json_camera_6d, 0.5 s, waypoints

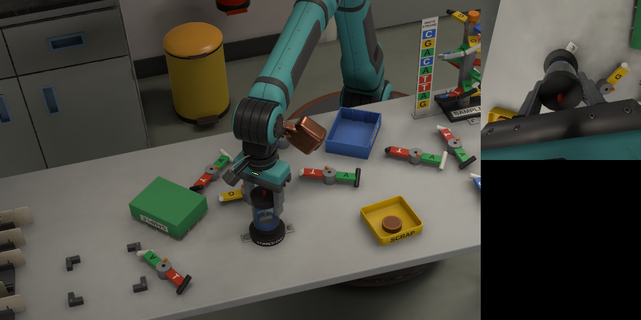R 52 93 1663, 8 75 65, -84 -30 46, 58. Camera 1253, -9 -75 -65
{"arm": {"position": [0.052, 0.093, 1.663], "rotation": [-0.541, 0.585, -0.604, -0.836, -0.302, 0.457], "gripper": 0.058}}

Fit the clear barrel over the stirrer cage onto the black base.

{"arm": {"position": [0.053, 0.094, 1.664], "rotation": [-0.951, 0.258, -0.172, -0.298, -0.607, 0.737], "gripper": 0.048}}
